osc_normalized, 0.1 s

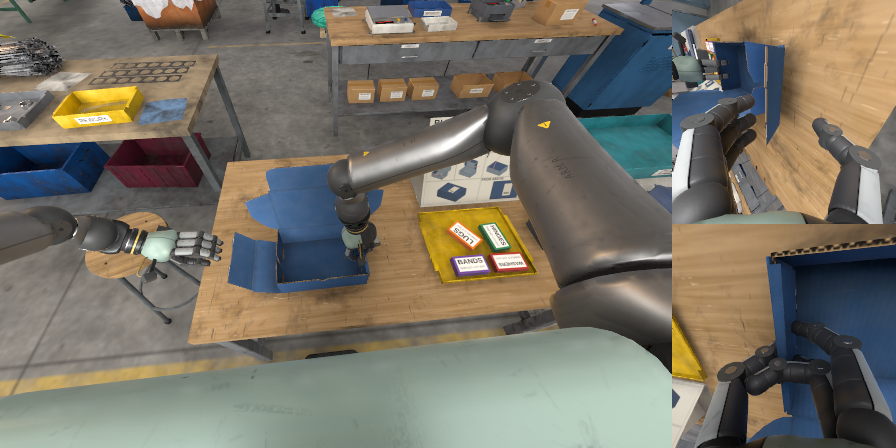R 455 -125 839, 2 -21 -98, -2 98 -21, 0, tips 0 -7 143, 23 17 147, 0 -22 95, -23 16 146. L 452 303 895, 1 -76 -65, -1 65 -76, 66, tips 0 43 145, 23 -41 147, 0 -40 147, -23 -41 147. Base. Head -6 56. Camera 121 -6 1490, 56 -6 -83, -10 -99 0

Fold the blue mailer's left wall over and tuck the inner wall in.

[0.000, 0.000, 0.000, 0.000, 0.000, 0.000, 1.00, 0.000, 0.000, 0.000, 0.000, 0.000, 0.000, 0.000, 0.000, 0.000, 0.000, 0.000, 0.000, 0.003, 0.000, 0.001, 0.000, 0.000, 0.000, 0.30, 0.000, 0.000, 0.000, 0.000, 0.024, 0.000, 0.000, 0.033, -0.009, 0.000, 0.023, 0.000, 0.000, 0.000, 0.000, 0.000, 0.000]
